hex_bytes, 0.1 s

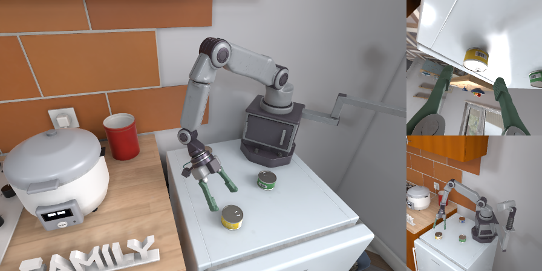R 71 544 468, 51 73 -45, 65 1 76, 83. Camera 627, 1 56 83, 100 -2 0

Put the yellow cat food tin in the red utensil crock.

8278038448108137F2333
